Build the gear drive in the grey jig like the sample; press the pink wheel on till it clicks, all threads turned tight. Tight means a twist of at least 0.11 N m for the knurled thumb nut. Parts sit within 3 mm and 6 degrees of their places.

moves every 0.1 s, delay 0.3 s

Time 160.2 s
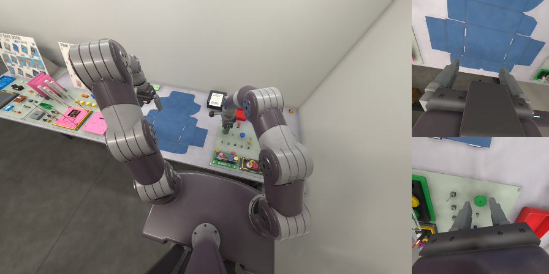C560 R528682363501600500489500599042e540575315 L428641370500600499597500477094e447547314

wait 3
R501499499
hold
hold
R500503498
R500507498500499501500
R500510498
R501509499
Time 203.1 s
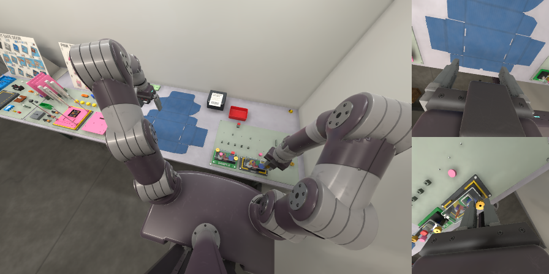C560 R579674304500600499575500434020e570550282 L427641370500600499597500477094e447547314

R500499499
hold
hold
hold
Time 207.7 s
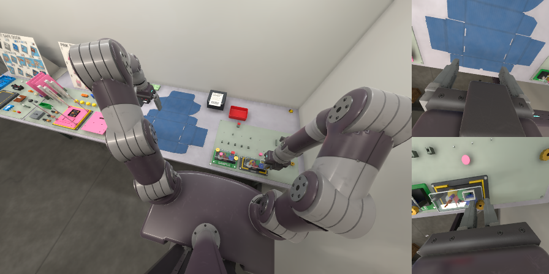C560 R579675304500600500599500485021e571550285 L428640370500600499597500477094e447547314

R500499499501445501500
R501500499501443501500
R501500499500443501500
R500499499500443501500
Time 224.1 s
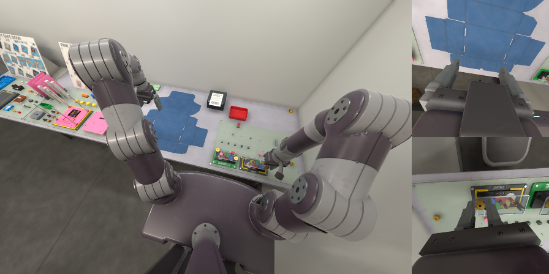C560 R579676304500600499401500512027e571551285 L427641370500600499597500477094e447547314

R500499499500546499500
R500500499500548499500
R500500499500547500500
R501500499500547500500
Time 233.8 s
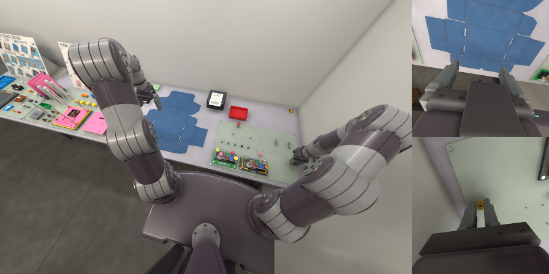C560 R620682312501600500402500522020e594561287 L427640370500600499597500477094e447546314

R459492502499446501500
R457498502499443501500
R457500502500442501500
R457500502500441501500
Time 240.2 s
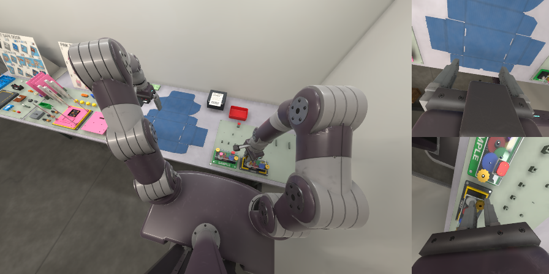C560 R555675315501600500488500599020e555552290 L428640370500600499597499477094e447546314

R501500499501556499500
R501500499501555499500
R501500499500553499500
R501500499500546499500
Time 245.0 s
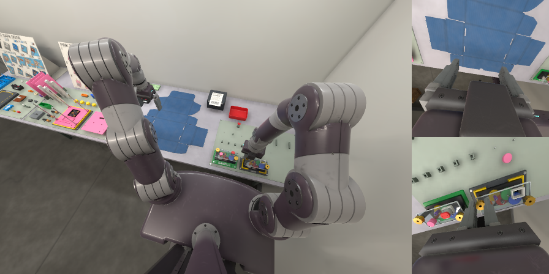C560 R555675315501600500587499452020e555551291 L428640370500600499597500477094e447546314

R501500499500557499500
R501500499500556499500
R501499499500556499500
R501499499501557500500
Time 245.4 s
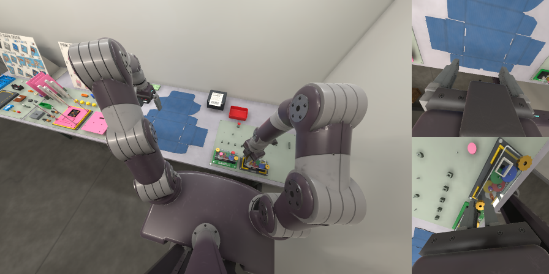C560 R555675315500600500526500403020e555551291 L428640370500600499597500477094e447546314

R501499499501557500500
R501500499500557499500
R501500499500556499500
R501499499500556499500
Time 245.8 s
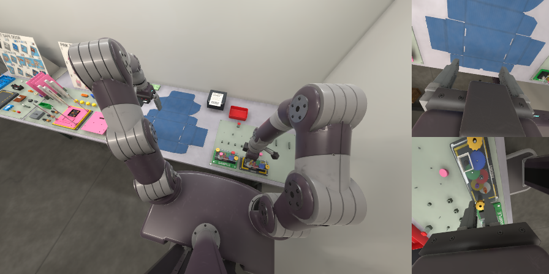C560 R555675315500600500456500410020e555551291 L428640370500600499597500477094e447546314

R501499499501557500500
R501499499501557499500
R501499499500556499500
R501499499500557499500
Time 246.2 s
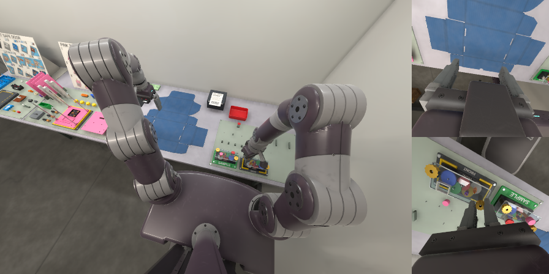C560 R555675315500600500402500481020e555552291 L428640370500600499597500477094e447546314

R501499499500557499500
R501499499501557499500
R501499499501557499500
R501499499500557500500
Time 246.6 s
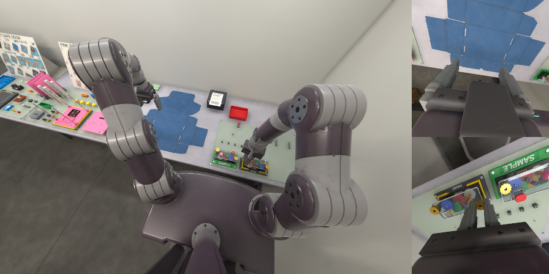C560 R555675315500600500413500549020e555552291 L428640370500600499597500477094e447546314

R501499499500557500500
R501500499500557499500
R501500499500557499500
R501499499501557499500
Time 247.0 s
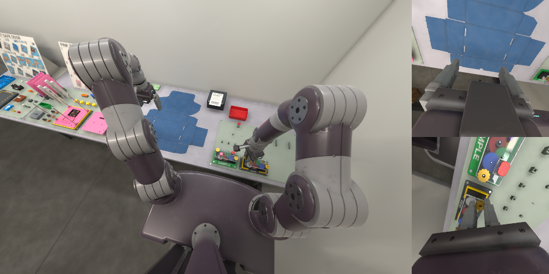C560 R555675315500600500487500599020e555552290 L428640370500600499597500477094e447546314

R501499499501557500500
R501499499501556500500
R501499499500554499500
R501500499500548499500
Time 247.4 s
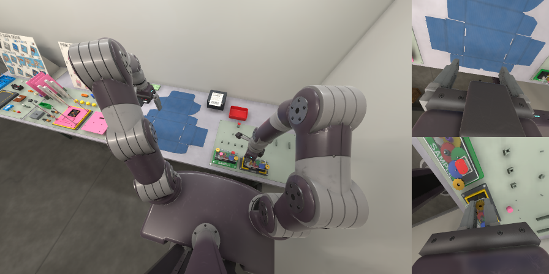C560 R555675315500600500563500578020e555552290 L428640370500600499597500477094e447546314

R501500499500529499500
R501499499
hold
hold
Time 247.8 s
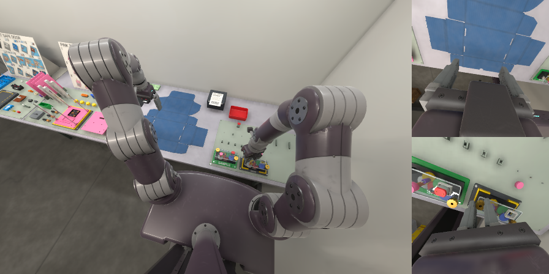C560 R555675315500600500597500525020e555552290 L428640370500600499597500477094e447546314

R501499498501492500510
R501498498500482500508
R501498498500466500500
R501499499500452500500
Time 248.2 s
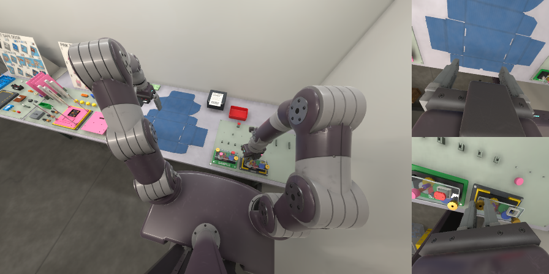C560 R555675315500600500597500524020e555552290 L428640370500600499597500477094e447546314

R500500499500445500500
R500500499500443500500
R500499499500443501500
R501499499500443501500
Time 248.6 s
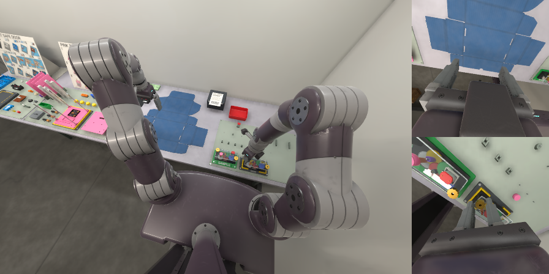C560 R555675315501600500563499578028e555552290 L428640370500600499597500477094e447546314

R501500499500443500500
R501500499499443500500
R500499499499444500500
R500499499500443501500
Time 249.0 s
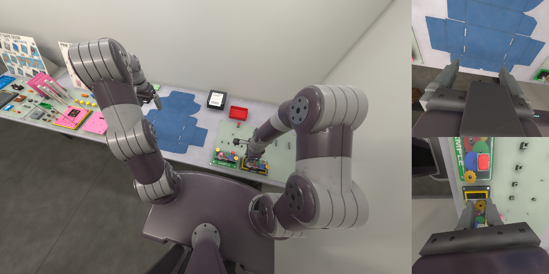C560 R555675315501600501486499599028e555552290 L428640370500600499597500477094e447546314

R500500499500443501500
R501500499500444500500
R501499499500444500500
R501499499499444500500
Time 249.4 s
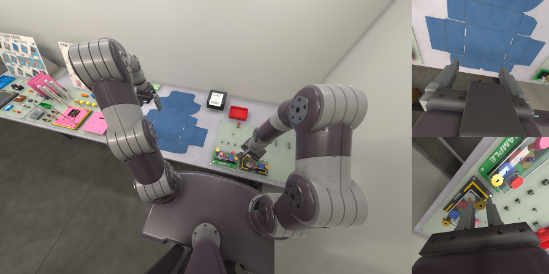C560 R555675315500600500418500558028e555551290 L428640370500600499597500477094e447546314

R500499499499443500500
R500500499500443501500
R500500499500443501500
R501499499500443500500
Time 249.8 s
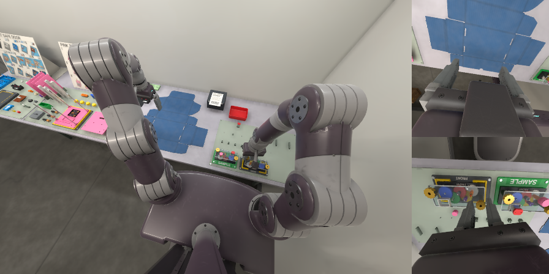C560 R555675315501600500400501491028e555551291 L428640370500600499597500477094e447546314

R501499499500443500500
R501499499500443500500
R500500499500444501500
R500499499500444501500
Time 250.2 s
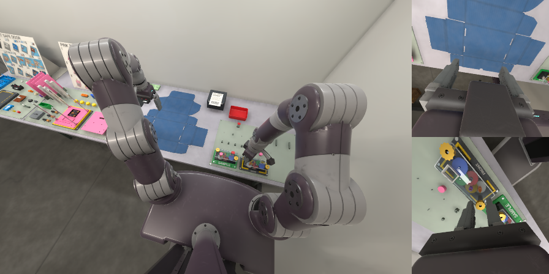C560 R555675315501600500447501415028e555551291 L428640370500600499597500477094e447546314

R501499499500443500500
R501499499500443500500
R500500499500443500500
R500500499500444500500
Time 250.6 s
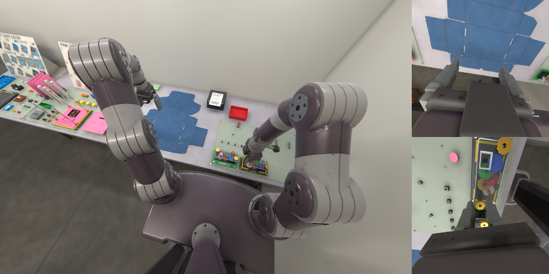C560 R555675315500600500516500401028e555551291 L428640370500600499597500477094e447546314

R501500499500447500500
R501499499499453501500
R501499499500470501500
R500499499500488500500
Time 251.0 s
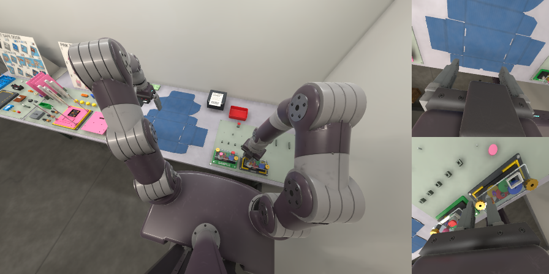C560 R555675315501600500587499451028e555551291 L428640370500600499597500477094e447546314

hold
hold
R501500499501509500482
R501500499501519500500
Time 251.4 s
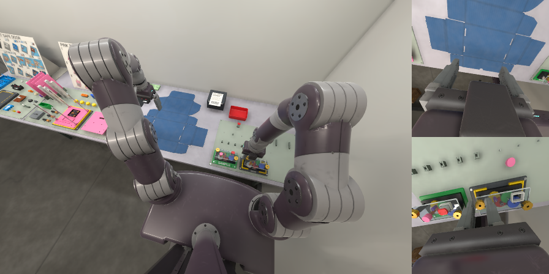C560 R555675315501600500597499476028e555551292 L428640370500600499597500477094e447546314

R501500499500534500500
R501500499500548500500
R501500499500556500500
R501500498500556500500
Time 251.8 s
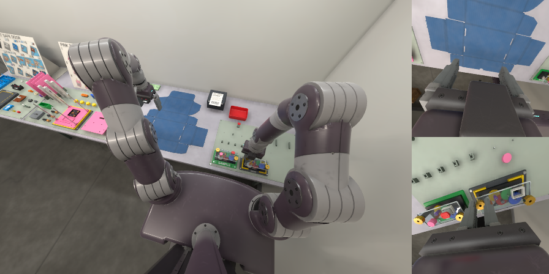C560 R555675315501600500588500452020e555551292 L428640370500600499597499477094e447546314

R501500498500557499500
R501500499500557499500
R501500499500556499500
R501499499501556500500
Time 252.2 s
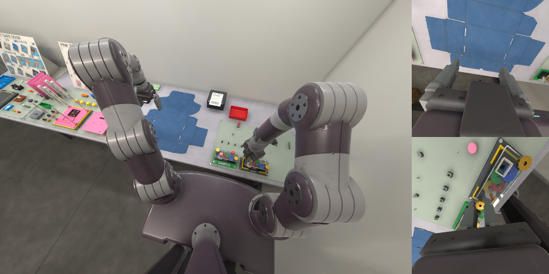C560 R555675315500600500525500403020e555551291 L428640370500600499597499477094e447546314

R501500499501557500500
R501500499500557499500
R501500499500557499500
R501500499500557499500
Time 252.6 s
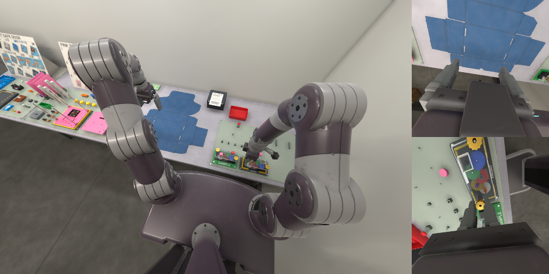C560 R555675315500600500447500415020e555551291 L428640370500600499597500477094e447546314

R501499499501558500500
R501499499501557499500
R501500499501557499500
R501500499500556499500
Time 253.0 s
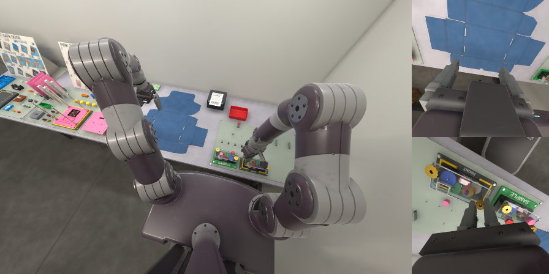C560 R555675315500600500402500481020e555551291 L428640370500600499597500477094e447546314

R501499499500556500500
R501499499500557500500
R501500499500557499500
R501500499500557499500
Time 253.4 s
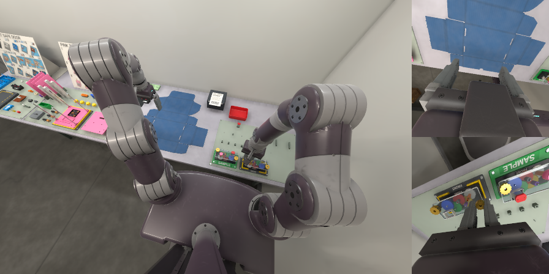C560 R555675315500600500419500558020e555551291 L428640370500600499597500477094e447546314

R501499498500557499500
R501499498500557500500
R501500499501556499500e500502496 Le500499500
R501500499501557499500
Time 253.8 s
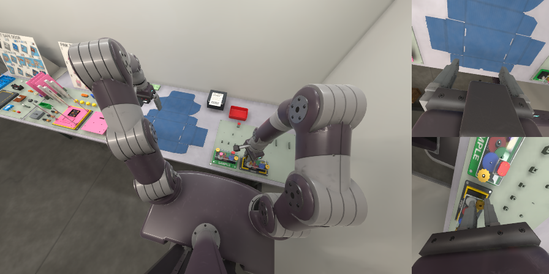C560 R555675315500600500477500597020e555552291 L428640370500600499597499477094e447546314

R501499499500557499500
R501500499500556500500
R501500499501553500500
R501499499501547499500
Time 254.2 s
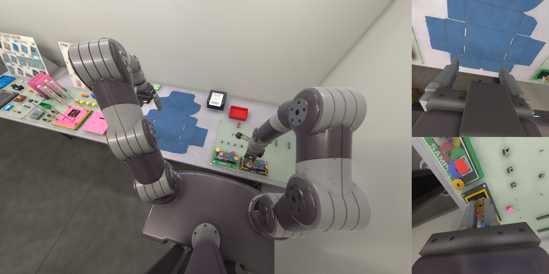C560 R555675315501600500564500577020e555552290 L428640370500600499597499477094e447546314

R501499499500529499500
R501499499500511499500
hold
hold
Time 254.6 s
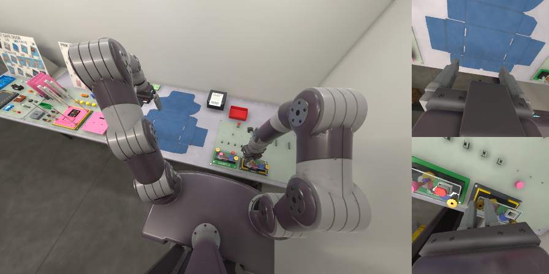C560 R555675315500600500596500527020e555552289 L428640370500600499597500477094e447546314

R501500499500492500510
R501500499500482500508
R501499499500466500500
R501499499500453500500
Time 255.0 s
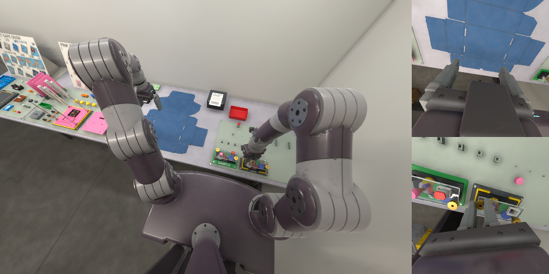C560 R555675315500600500597500524024e555552289 L428640370500600499597500477094e447546314

R500499499500447500500
R500500499500446501500
R501500498500446501500
R501500498500445500500
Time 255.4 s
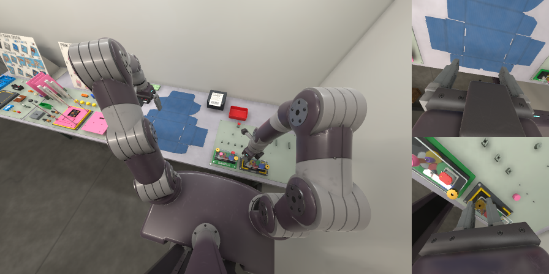C560 R555675315501600500564499577028e555552289 L428640370500600499597500477094e447546314

R500499499500445500500
R500499499499445500500
R501499499499445501500
R501500499500445501500
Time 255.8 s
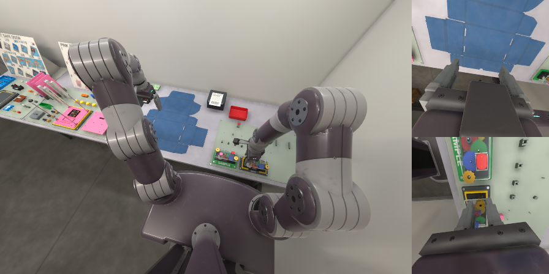C560 R555675315501600501491499600028e555552290 L428640370500600499597500477094e447546314

R501500499500445501500
R500499499500445500500
R500499499500445500500
R500499499500445500500
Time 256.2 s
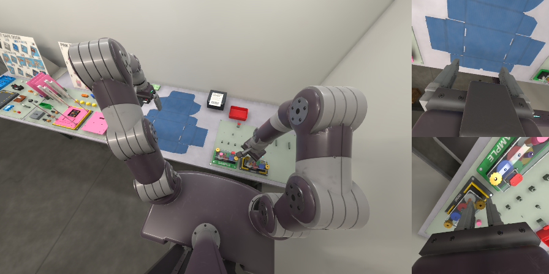C560 R555675315500600500423500564028e555552290 L428640370500600499597500477094e447546314

R501500499500448500500
R501500499500455500500
R501499499500472500500
R500499499500489500500
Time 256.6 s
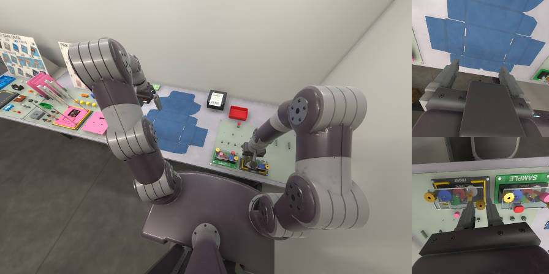C560 R555675315501600500400501491028e555552290 L428640370500600499597500477094e447546314

hold
hold
R501499499500507500482
R501499499500515500500
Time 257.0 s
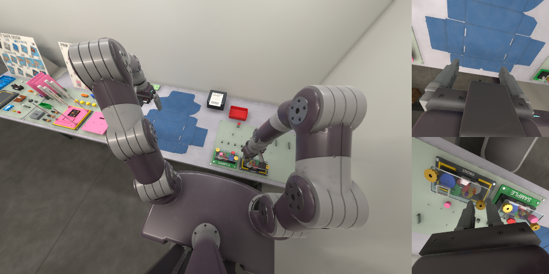C560 R555675315501600500406501467028e555552290 L428640370500600499597500477094e447546314

R500499499500529500500
R500500499500540500500
R500499499500547500500
R500499499500548500500
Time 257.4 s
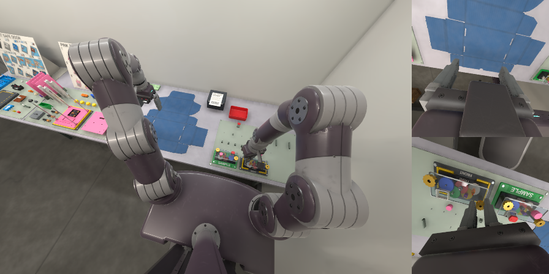C560 R555675315501600500401501488020e555552290 L428640370500600499597500477094e447546314

R500499499501548499500
R500499499500547499500
R500499499500545500500
R501499500500541500500
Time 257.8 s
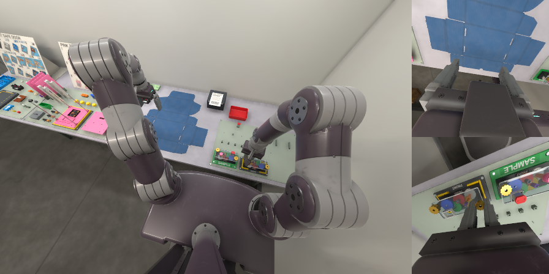C560 R555675315500600500415500553020e555552290 L428640370500600499597500477094e447546314

R501499499500531499500
R500499499500522499500
R500499499501517500500
R501499499501517500500
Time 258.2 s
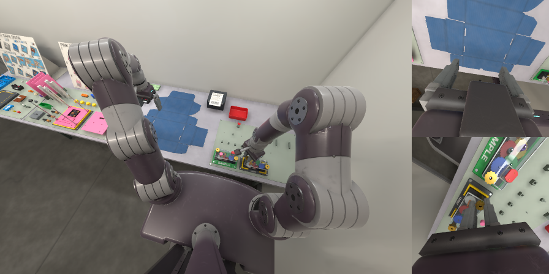C560 R555675315500600500457501590020e555552290 L428640370500600499597500477094e447546314

R501499499500517500500
R501499499500517500500
R501500499500517500500
R501500499500516500500
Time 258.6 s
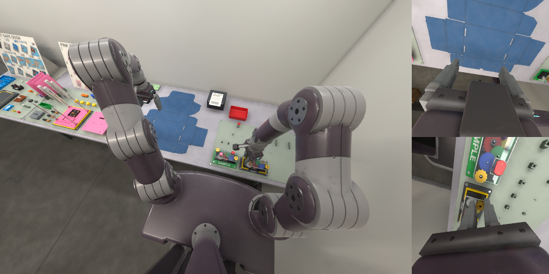C560 R555675315500600500477500597020e555552290 L428640370500600499597500477094e447546314

R500499499500513500500
R500499499500509500500
R500499499500507500500
R501499499500506500500
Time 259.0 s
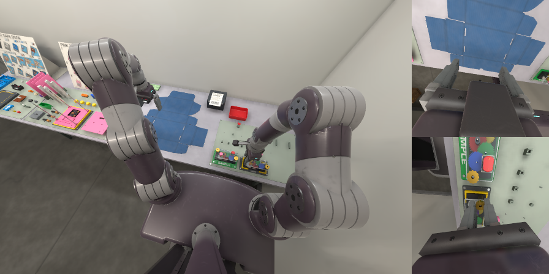C560 R555675315500600500501500600020e555552290 L428640370500600499597500477094e447546314

R501499499500506500500
R501499499500506500500
hold
hold
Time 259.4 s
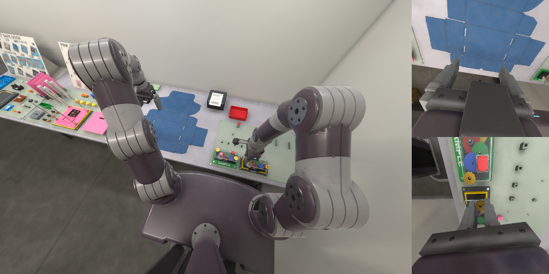C560 R555675315500600500509500600020e555552290 L428640370500600499597500477094e447546314

hold
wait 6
R500499499500501500510
hold
hold
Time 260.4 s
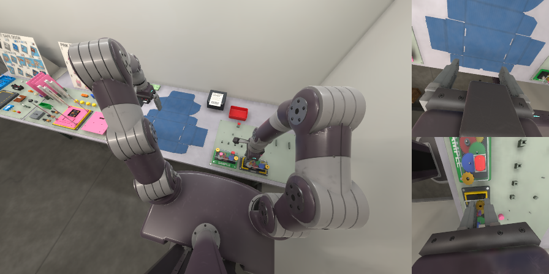C560 R555675315500600500512500599020e555552290 L428640370500600499597500477094e447546314

hold
R501500499
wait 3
R500492499
R501485499
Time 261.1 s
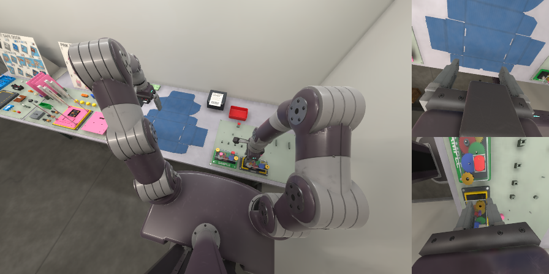C560 R555675315500600500513500599030e555552290 L428640370500600499597500477094e447546314

R505482500501502500500
R511484504501506500500
R525492510500514500500
R538503516500522500500
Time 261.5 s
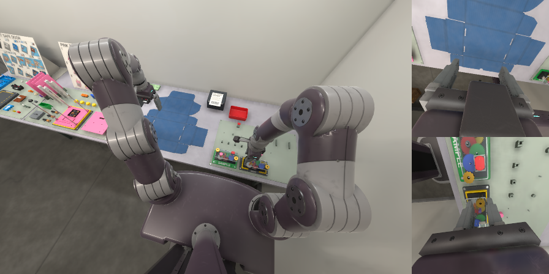C560 R555671316500600500514500599030e555549286 L428640370500600499597499477094e447546314

R546518519500526500500
R546529519500525499500
R536533514500519499500
R522529508501512499500
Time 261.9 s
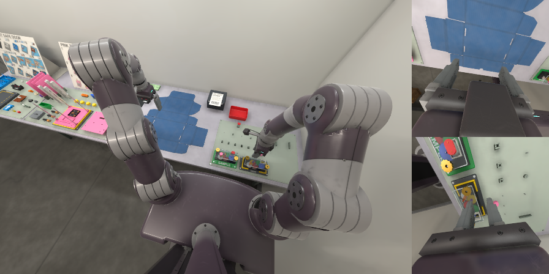C560 R566670321500600500536500593030e560549288 L428640370500600499597499477094e447546315

R511518503501506499500
R504508500
hold
hold
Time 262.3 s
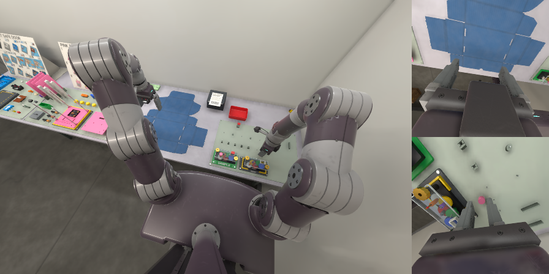C560 R579683326500600500558500582030e571561299 L427640370500600499597500477094e447546314

hold
hold
hold
R500504499
R500509499
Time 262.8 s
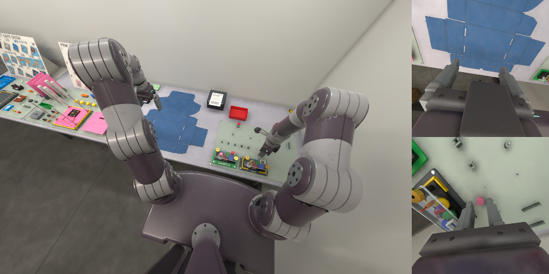C560 R579684326500600500558500582030e571562299 L427640370500600499597500477094e447546314

R500512499
R500511499
R500506499
R500502499
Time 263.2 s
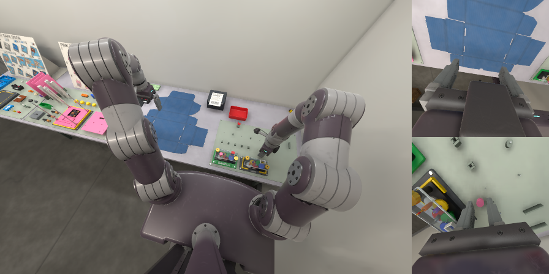C560 R579687326500600500558500582030e572564301 L427640370500600499597500477094e447546314

hold
hold
hold
R500499499500500501470
hold
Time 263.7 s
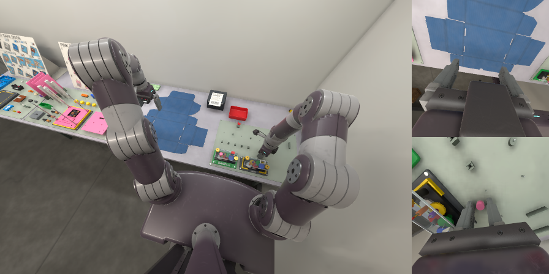C560 R579689326500600500558499582030e572566302 L427640370500600499597500477094e447546314

hold
hold
R501496499
R501489499
